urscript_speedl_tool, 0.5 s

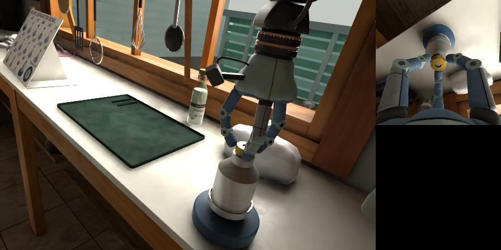R 129 179 344, 0 100 -1, 15 1 99, 35, tips 0 -26 147, 22 13 147, -22 12 147. Base. Camera 351, 7 41 91, 99 -16 0

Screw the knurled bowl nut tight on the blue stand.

speedl(in_tool([-0.001, 0.001, 0.001, -0.01, 0.00, -1.95]), a=5)
rq_move(193)
set_thumb([0.000, 0.000, 0.000])
set_index([0.000, 0.000, 0.000])
set_middle([0.000, 0.000, 0.000])
set_base([0.000, 0.000, 0.000])
